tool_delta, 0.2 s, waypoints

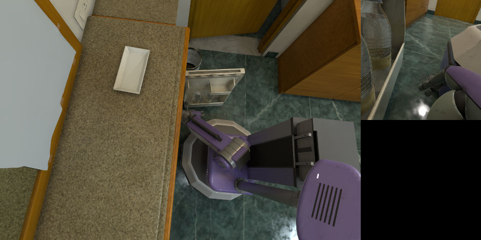R 211 1461 437, 12 89 45, 98 -3 -20, 78, tips 15 1 122, 24 94 122, 6 94 123, -8 31 78, -18 32 70. Camera 1613, 5 97 24, 100 -5 0

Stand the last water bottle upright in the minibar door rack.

done
